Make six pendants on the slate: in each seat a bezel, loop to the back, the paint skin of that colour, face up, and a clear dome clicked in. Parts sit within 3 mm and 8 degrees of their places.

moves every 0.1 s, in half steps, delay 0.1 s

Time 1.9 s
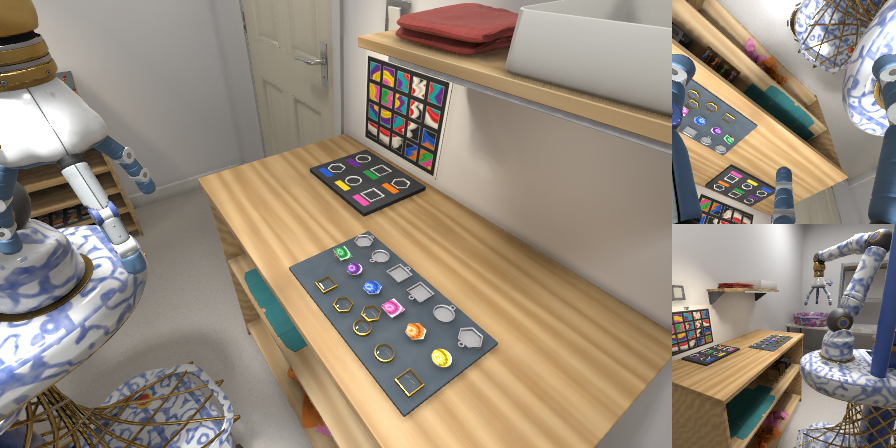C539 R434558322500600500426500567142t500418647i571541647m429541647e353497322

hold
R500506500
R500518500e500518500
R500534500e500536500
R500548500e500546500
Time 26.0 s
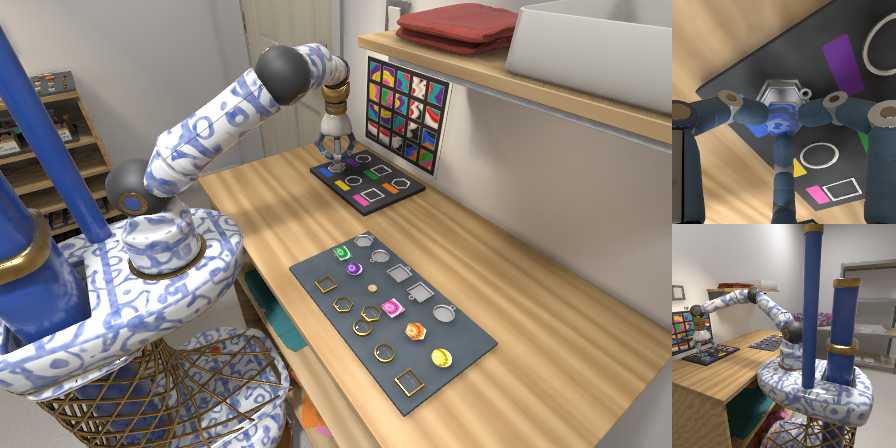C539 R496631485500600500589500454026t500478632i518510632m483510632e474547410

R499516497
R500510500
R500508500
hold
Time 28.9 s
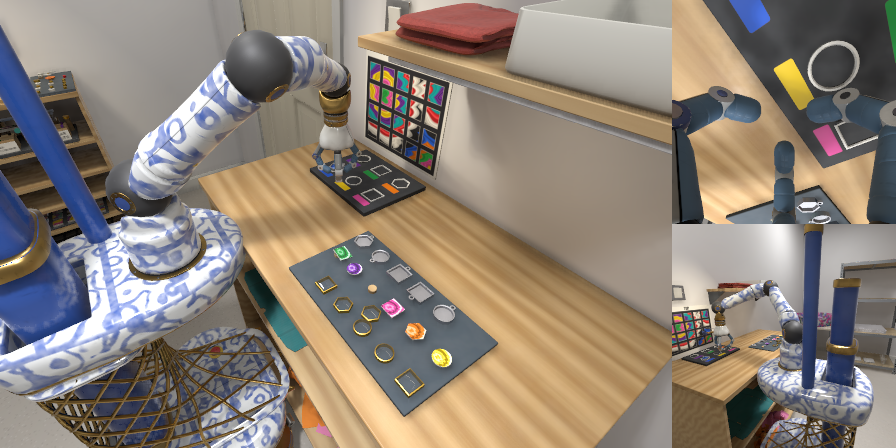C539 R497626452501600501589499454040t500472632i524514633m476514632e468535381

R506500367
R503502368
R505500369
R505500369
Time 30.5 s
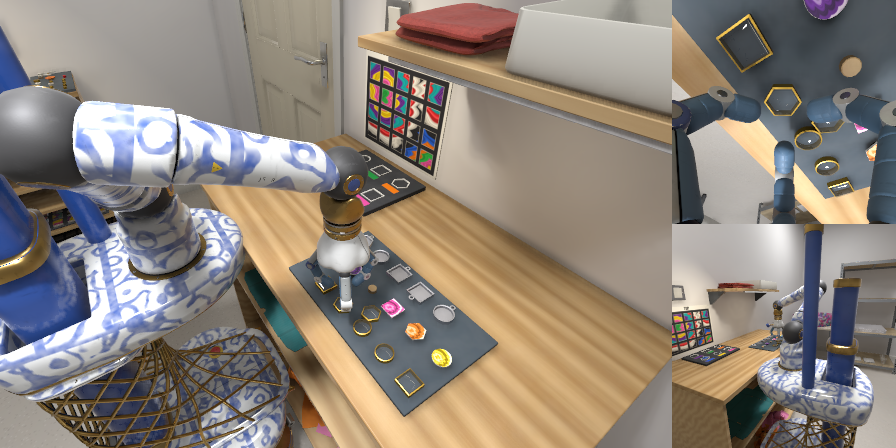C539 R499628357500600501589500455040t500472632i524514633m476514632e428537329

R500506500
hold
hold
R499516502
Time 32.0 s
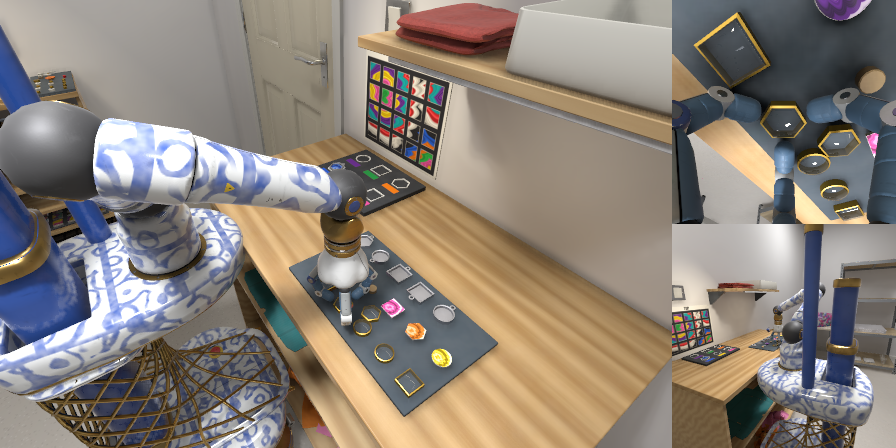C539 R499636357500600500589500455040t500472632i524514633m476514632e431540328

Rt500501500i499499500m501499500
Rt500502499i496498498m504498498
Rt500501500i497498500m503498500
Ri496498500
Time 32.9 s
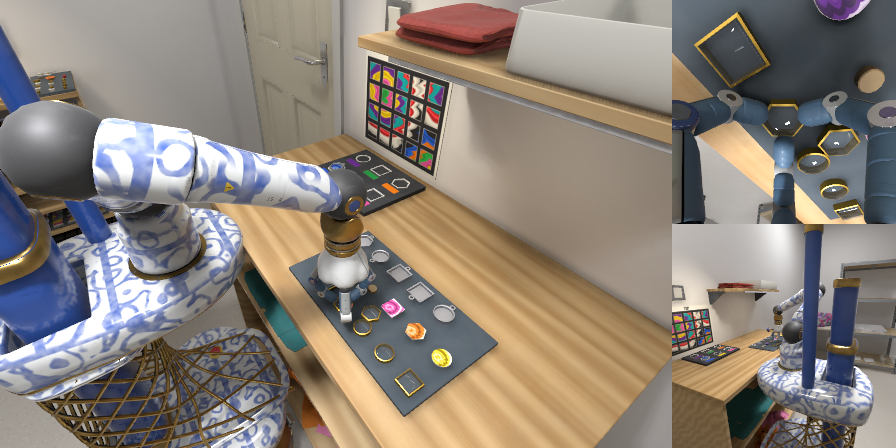C539 R499636357500600500589500455027t500478632i518510632m482511632e431539328

hold
Ri495497497m505497497
Rt500504498i494497497m506497497
hold
R500498500
R500482500
R500464506
R499452530e495482513
R499452559
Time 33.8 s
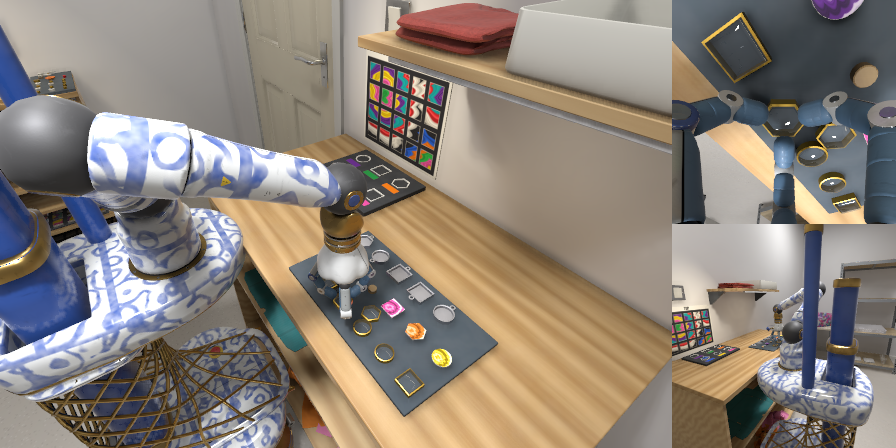C539 R498632358500600500589500455027t500478632i518510632m482511632e430538329

R497464593
R496480616
R496492627i493496496m507496496
R496498629t500505497e559488553
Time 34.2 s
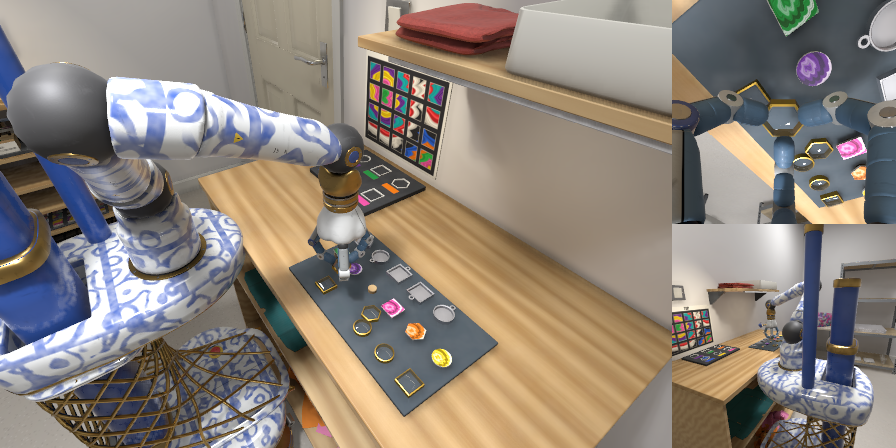C539 R498625378500600499589500455027t500478632i518510632m482511632e437531339

R497500632502502501500t500506497i492495495m508495495e564494557
R498500630i491495495m509495495e564496563
R496500629e562498569
R495500631e561502575
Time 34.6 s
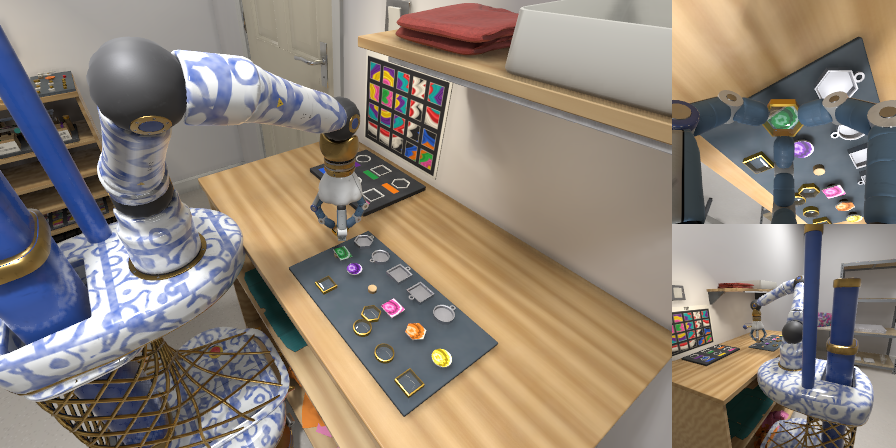C539 R498625402500600499589500454027t500478632i518510632m482511632e447530349

R495500631i491495494e560508579
R498498630
R498498630
R496498629
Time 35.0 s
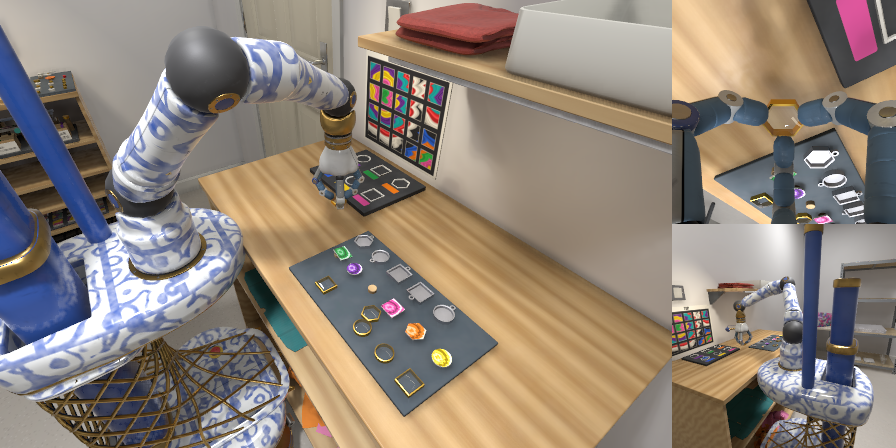C539 R497625433500600499589500454027t500478632i518510633m482511633e463532370

R496500629
R495500631
R496500627
R497500621
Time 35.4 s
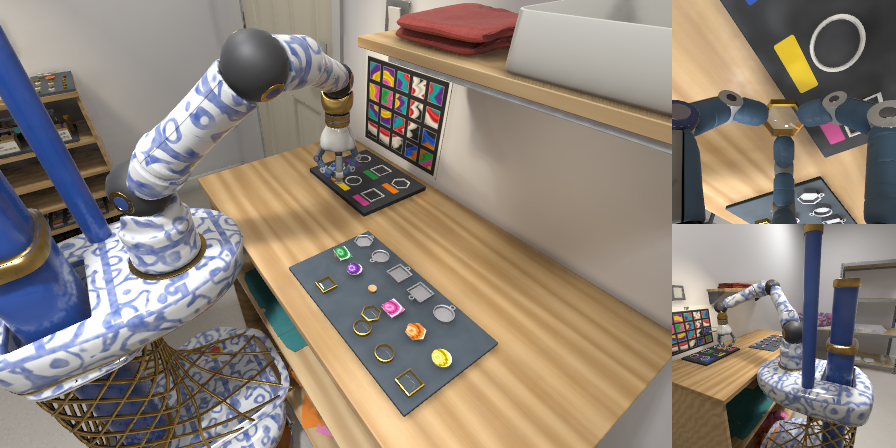C539 R497625461499600499589500454027t500478632i518510633m482511633e471538392

R498500606
R499500587
R500504562
R499508536
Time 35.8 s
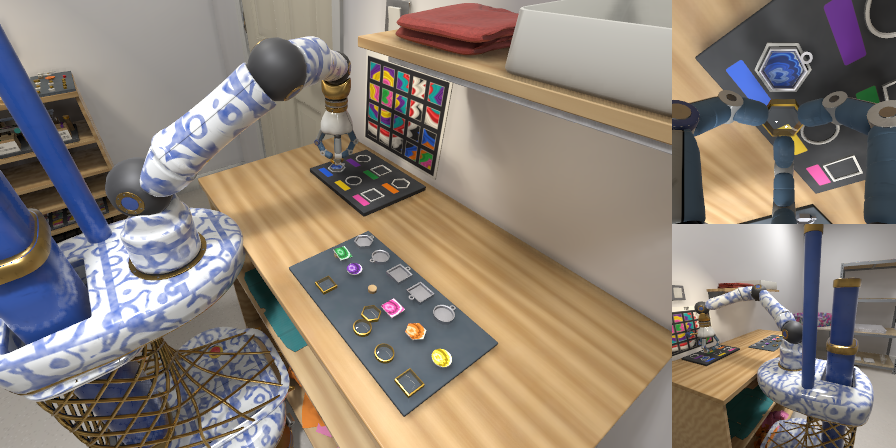C539 R497625480499600499589500454027t500478632i518510633m482511633e473543406

R501506515t500505497i493496496m508496496
Rt500504497i494497496m506497496
hold
hold
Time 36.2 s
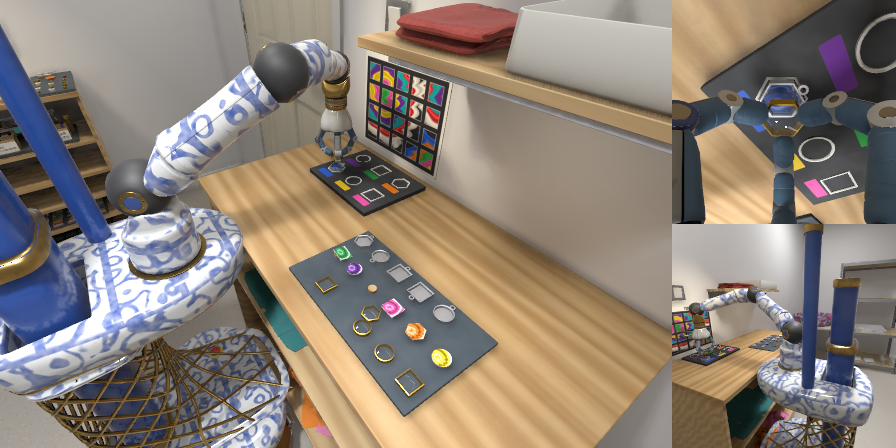C539 R497626485500600500589500455027t500478632i518510633m482511633e473545410

Rt500504498
hold
R500510500
R498526499
R498534499
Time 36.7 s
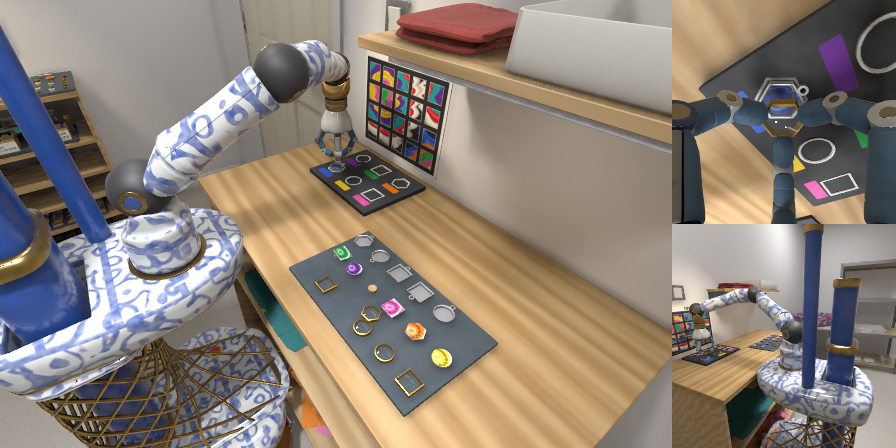C539 R497629485500600500589500454027t500478632i518510632m482511632e474546410

R498526499
R498516499
R500508500
R500504500
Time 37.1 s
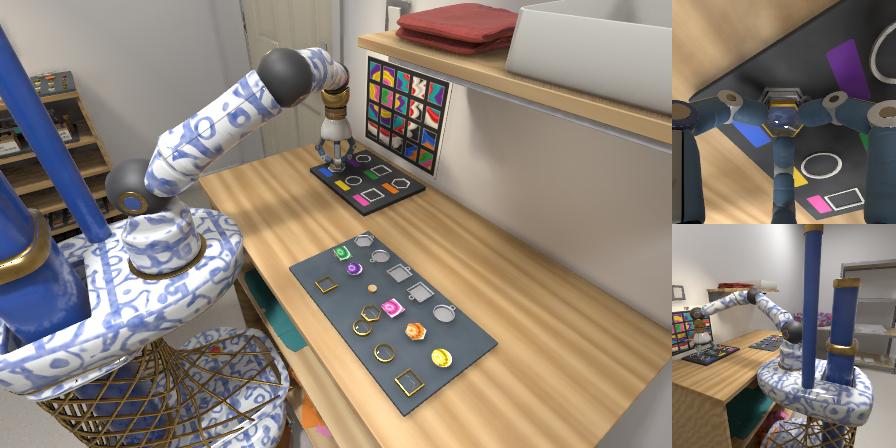C539 R496633485500600500589500455027t500478632i518510632m482511632e475547410

R500502500
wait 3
Rt500502499i497498499m503498499
Rt500499500i499500500m501500500
Ri501501500m499501500
Rt500498500i502501500m498501500
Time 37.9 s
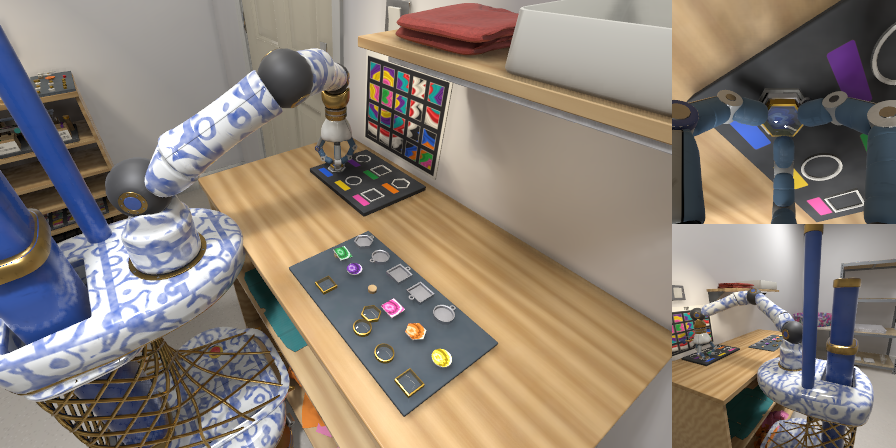C539 R496633485500600500589500455027t500477632i518510633m482511632e475547410

Rt500497500i503502500m497502500
Rt500498500i503502500
Rm498501500
hold
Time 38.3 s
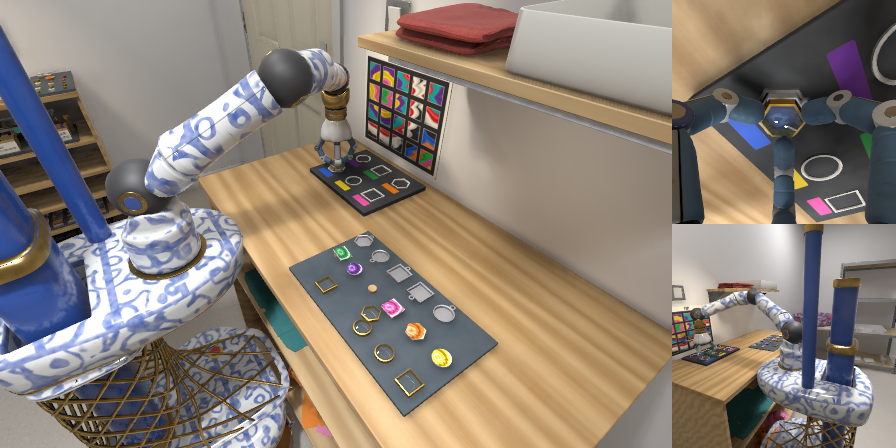C539 R496633485500600500589500455034t500475632i521512633m479512633e475547410

R500498500
R500496500
R500492500
R499486502
R497486501
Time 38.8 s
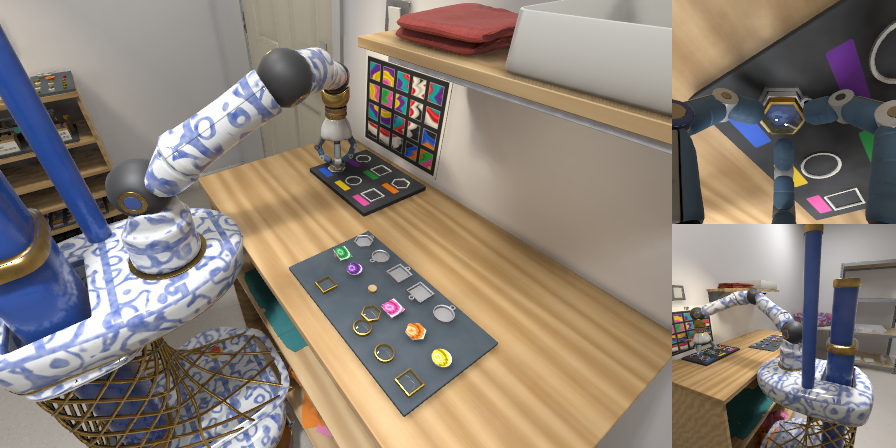C539 R496632485500600500589500455034t500475632i522513633m478512633e475547410

hold
hold
hold
Rt500507500i495497500m505497500
Rt500511500i491495500m509495500
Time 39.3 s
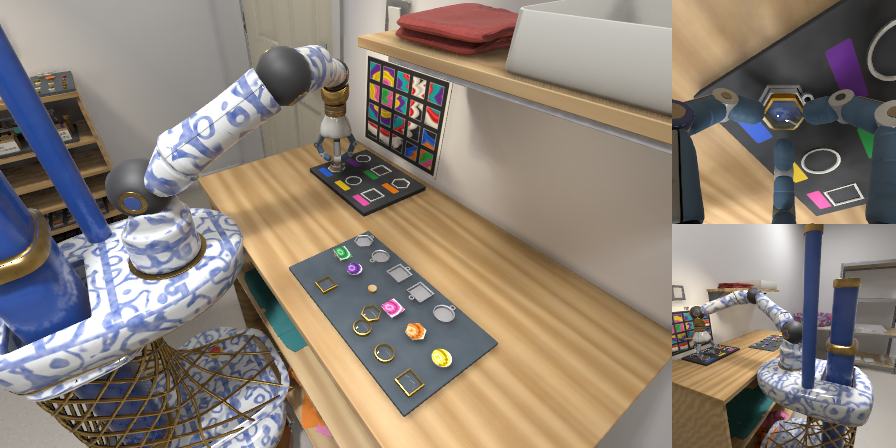C539 R496631485500600500589500455032t500476632i521512633m479512633e474546410

Rt500508497i491494495m509495495
Rt500499500i499499500m501499500
Rt500501501i498499501m502499501
Rt500501502
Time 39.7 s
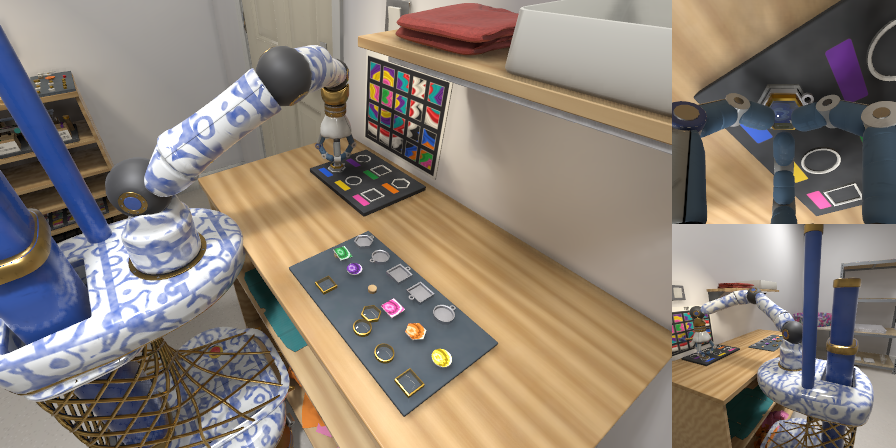C539 R496631485500600500589500455019t500482632i515508632m485509632e474546410

Rt500503501
Rt500508495i488493492m512493492
Rt500517488i478487480m522487480
Rt500500501i501501501m499501501
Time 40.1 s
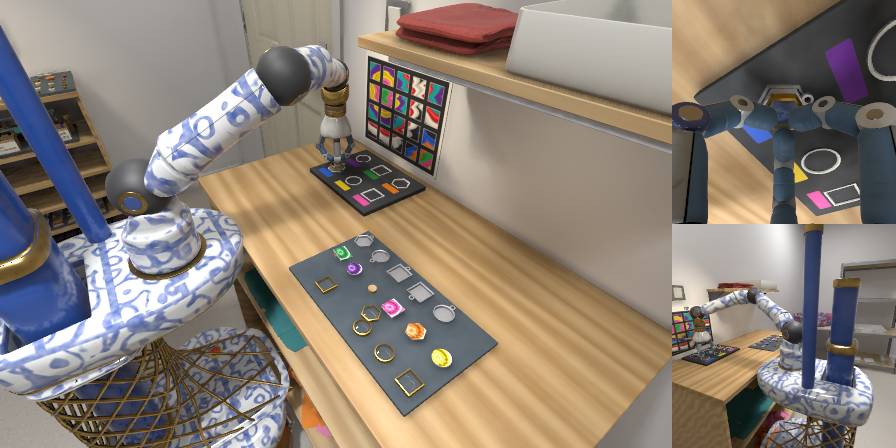C539 R496631485500600500589500455004t500488630i508505629m492505629e474546410

hold
hold
R501500498
R501502498
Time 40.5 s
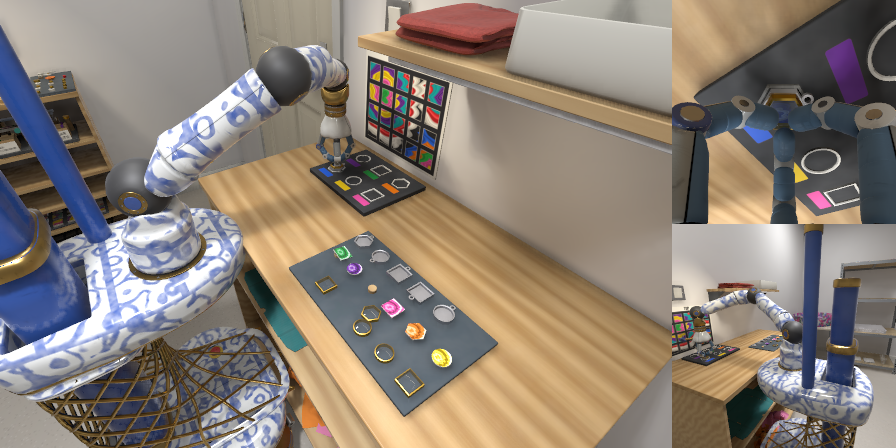C539 R496631485500600500589500455011t500486633i511507632m489507632e474546410

R500508500
R500514500
R500516500
R500522500
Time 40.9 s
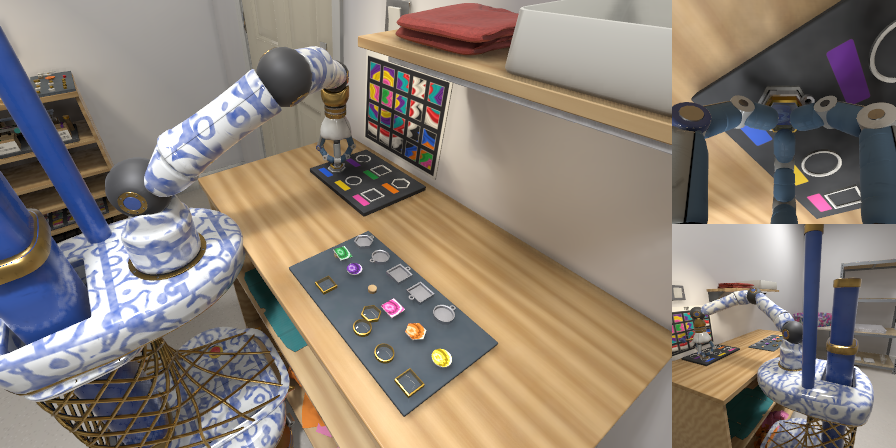C539 R496632485500600500589500455012t500486632i512508632m488508632e475547410

R500524500i501500501
R502524501t500499501
Rt500502500i497497499m503497499
Rt500502500
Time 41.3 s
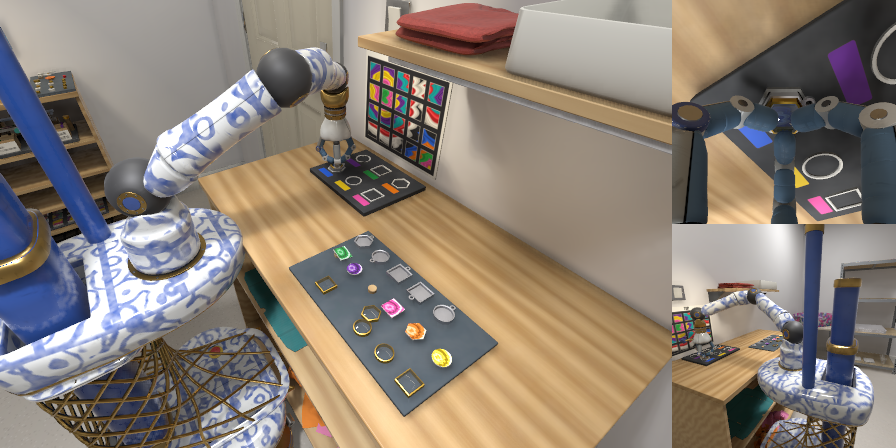C539 R496632485500600500589500455013t500486631i512508630m487508631e475547410

hold
R502510501t500501500i498499500m502499500
R502492501t500500501i500500501m501500500
R506474485499502502500t500499500i501501500m499501500
R511460459t500496500i503502500m497502500
R518464425500504500500t500490501i509505501m491505501
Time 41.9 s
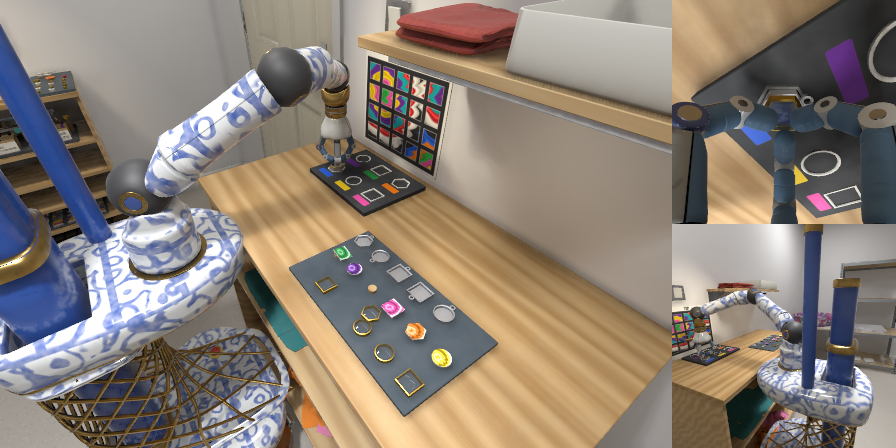C539 R497629483499600500589500454013t500485631i512508631m488508630e474545407

R526482399500506500500t500486502i513507502m487507502
R530494381500506500500
R534500372497506501500t500493501
R533500374497506501500t500497500
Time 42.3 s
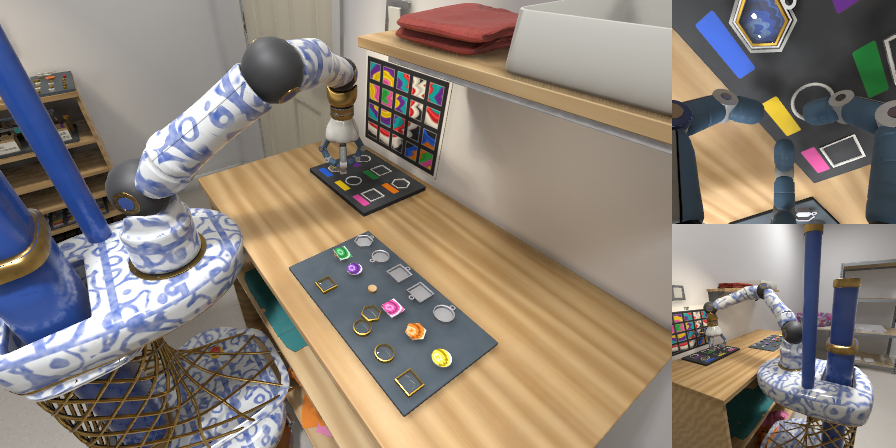C539 R502626461500600501587500451040t500472633i524514633m476514632e471538388

R532500371500506500500
R531500373500506500500i501500500m499500500e474492411
R533500374497506501500e474496417
R533500374497506501500e471498425
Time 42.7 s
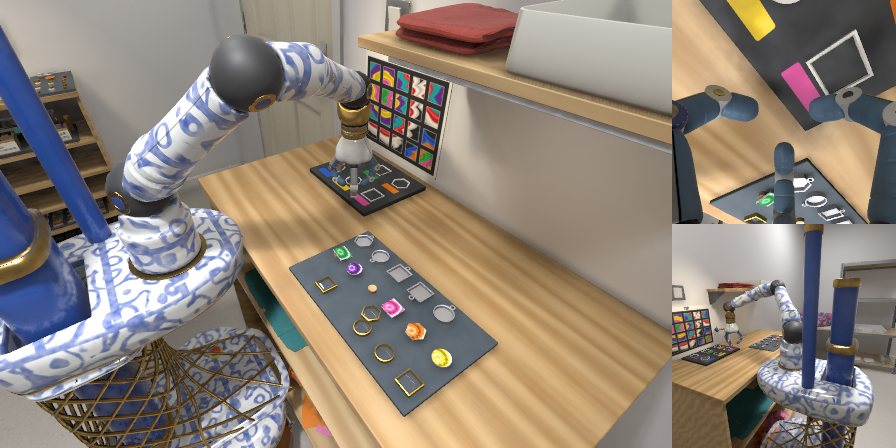C539 R508626434500600501585500447044t500470632i526515633m474515633e465535369

R533498374498506499500
R533500374498506499500
R532500377497508501500
R528500387
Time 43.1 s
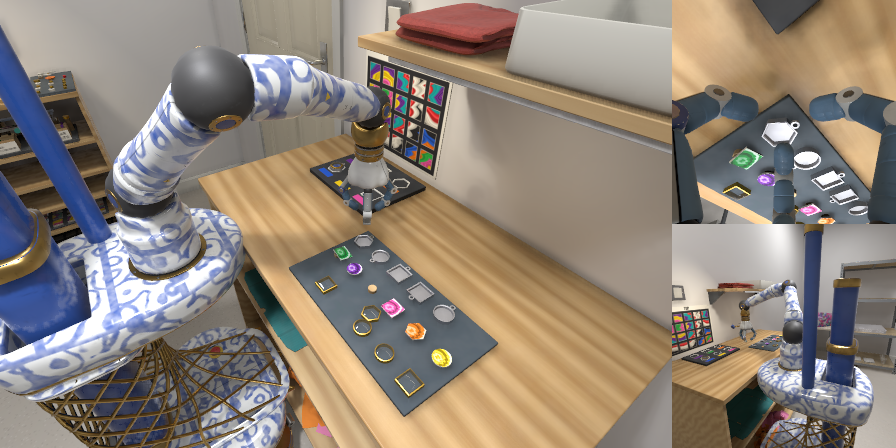C539 R515626408500600500582500443044t500470632i526515633m474515633e458536354

R524500404500504500500
R519508428500504500500
R511520461
R506520485498502499500
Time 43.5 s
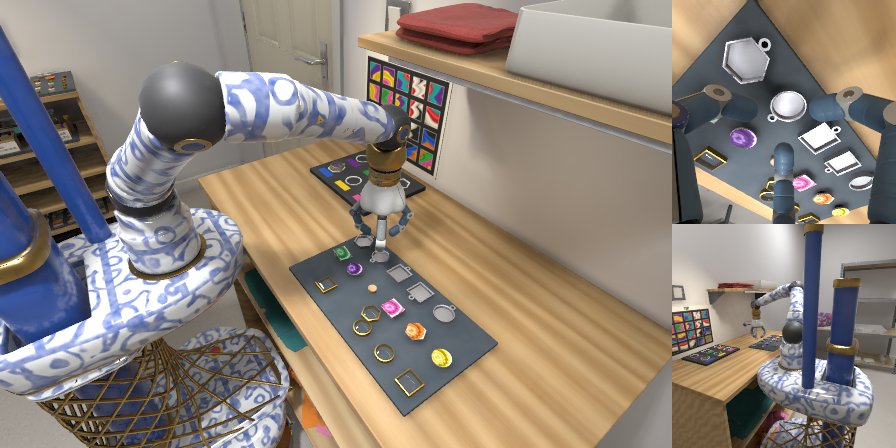C539 R519627389499600501580501440044t500470632i526515633m474515633e455538347

hold
R500502500
hold
hold
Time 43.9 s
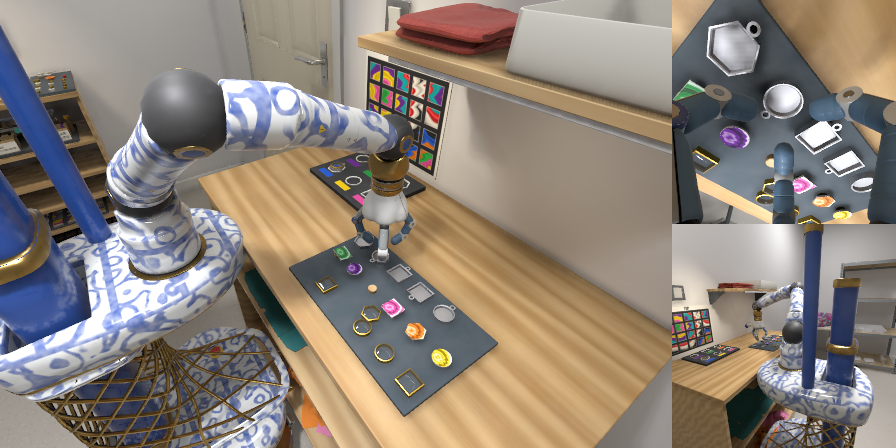C539 R520629388500600500580500440044t500470632i526515633m474515633e456538347

R499518502
R499534504
R499534504
R497522501
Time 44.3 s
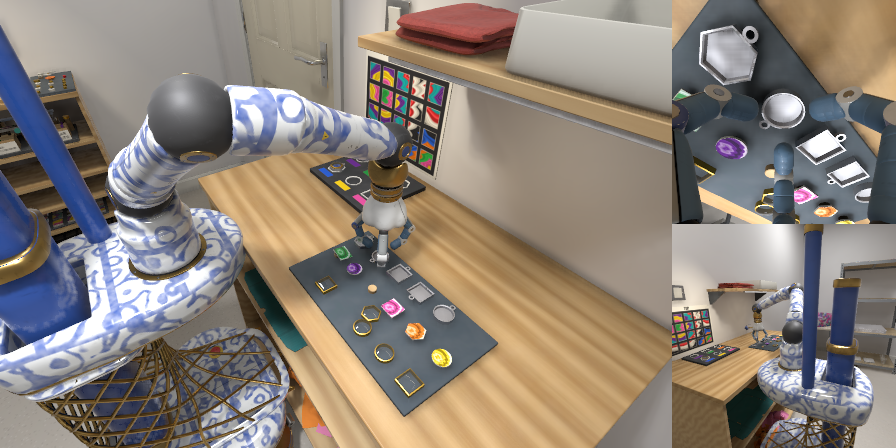C539 R519633389499600500580500440044t500470632i526515633m474515633e457540347

R500512500
R500506500
R500504500
hold
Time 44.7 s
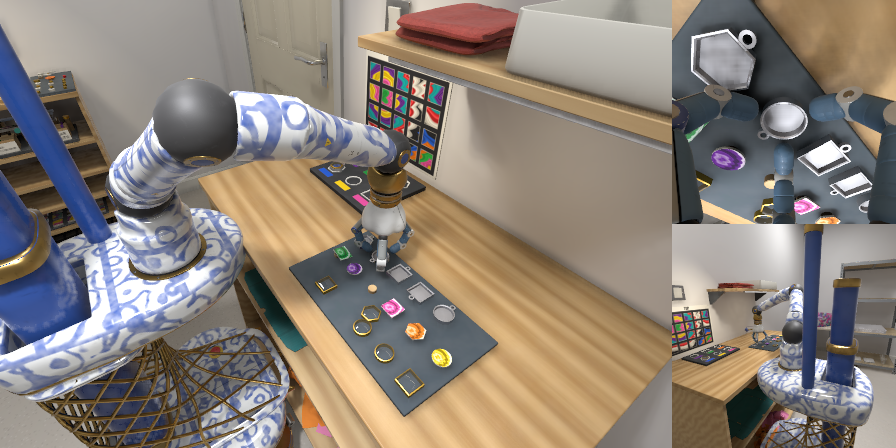C539 R519636389500600500580500440044t500470632i526515633m474515633e458541347

R500500500
hold
Rt500501500i497499500m502499500
Rt500506500i493496500m507496500
Rt500507500i496497500m509495500
Ri496497500m504498500
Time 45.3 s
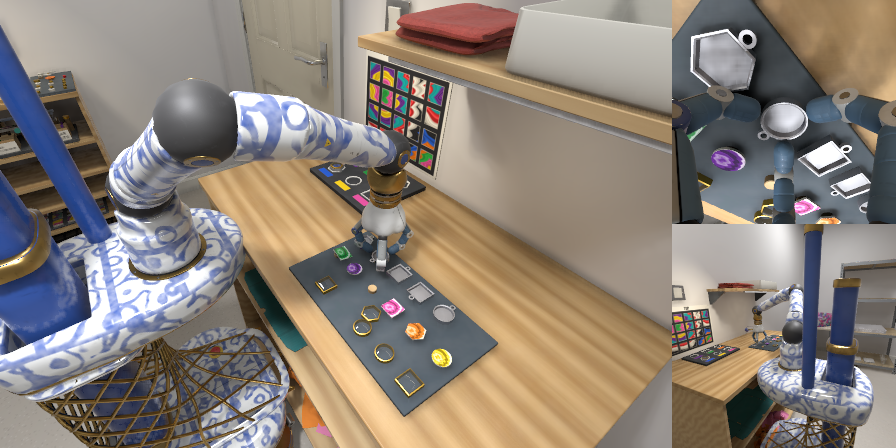C539 R519636389500600500580500440034t500474632i522513633m479512633e458541347

Rt500504500i499500500m501500500
Rt500499499i497499498m503499498
Rt500501498i495497497m506497497
hold
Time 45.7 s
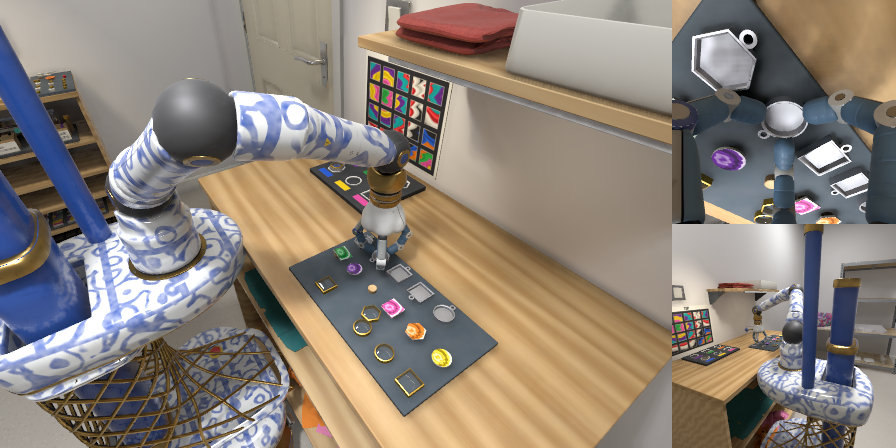C539 R519636389500600500580500440032t500475632i521512632m480512632e458541347

Ri496498498m505497498
Rt500503499i495498498
Ri494497497m506497497
Rt500504498i493497497m507497497
hold
R500498500
R499482502501498498500
R497462507501494498500
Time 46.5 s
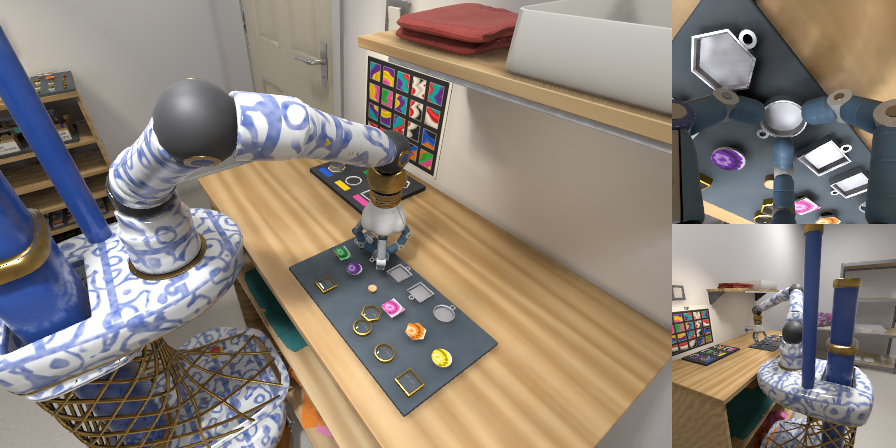C539 R519635389500600500580500440032t500475632i521511632m480511633e457540347

R490454531500474500500
R485458556499452502500
R480472576500438500500
R479486584500432500500t500505498i492496496m508496495
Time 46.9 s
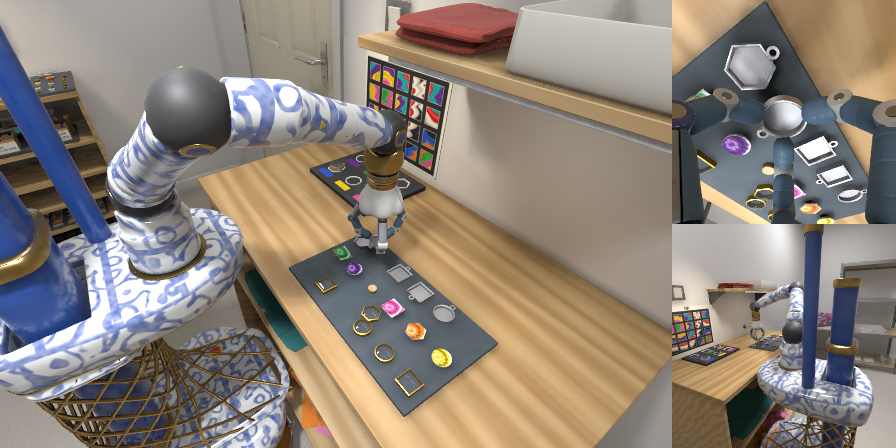C539 R517627397500600500592500461032t500475632i521512632m480511633e457538350

R481496585500428500500i491496495m509495494e535520522
R482500585500428500500t500506497m510495494
R484500586500428500500i490496495
R485500589500428500500
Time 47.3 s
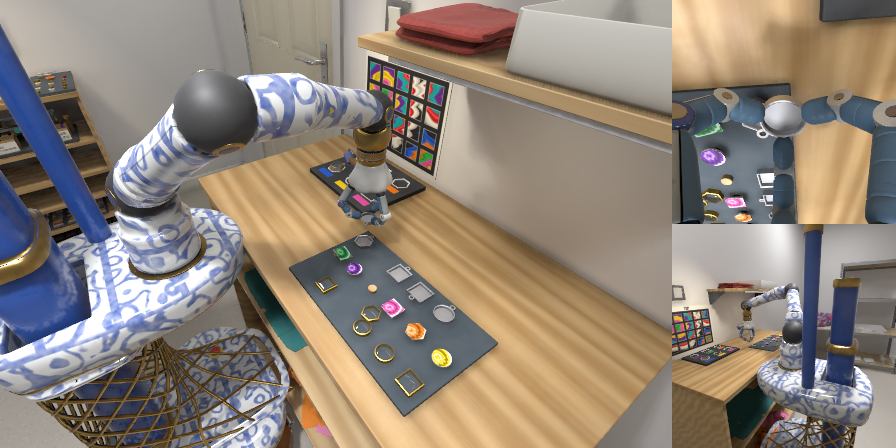C539 R513626415500600500599500511032t500475632i521511632m480511633e465542356

R488500587500428500500
R488500587500430500500
R491500586500430500500
R494500588500430500500
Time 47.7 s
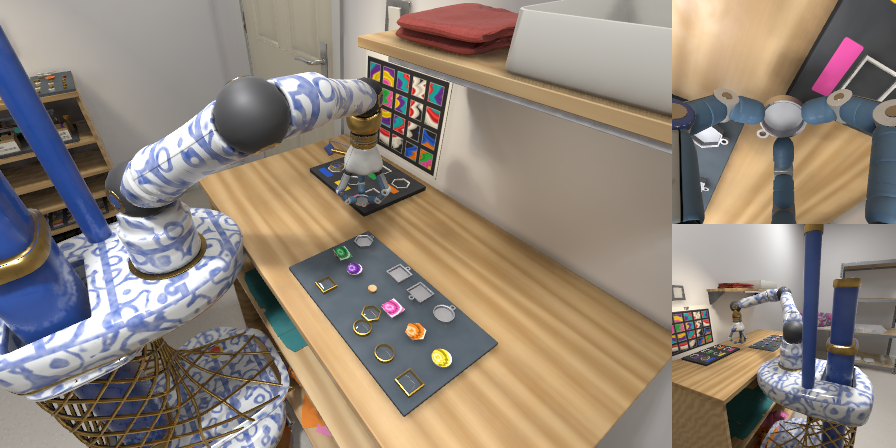C539 R511626434500600499580500560032t500475632i521512632m480511633e473547366

R496500588502428501500
R498500589502428501500e533536564
R499500587501428498500e530536567
R501500588501428498500e524534571
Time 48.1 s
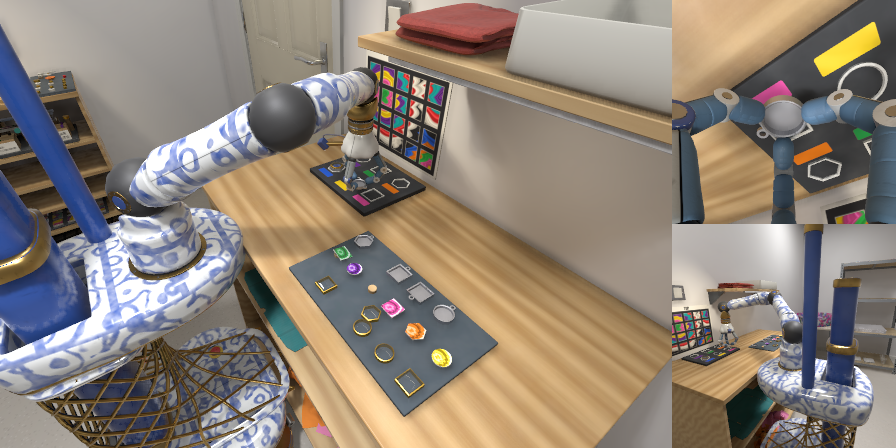C539 R511626450500600500545500589032t500475632i521512632m480511633e479552376

R503498587501430498500e519532578
R506500586501430498500
R508500586501428498500
R510500587500428500500
